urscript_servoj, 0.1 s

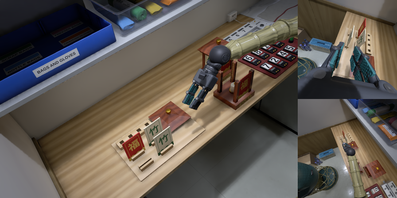R joints 95 34 91 110 111 44 -19, 667 149 1109, -1 77 -64, 100 -2 -3, 30. Torso joints 651. Camera 133 641 1901, 62 -34 -71, -61 -77 -17
servoj([1.6619, 0.5981, 1.5804, 1.9263, 1.9393, 0.7651, -0.3266])
rq_move(187)
set_torso([0.651])

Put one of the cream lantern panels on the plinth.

servoj([1.6643, 0.4924, 1.5693, 1.8567, 1.9144, 0.7418, -0.2793])
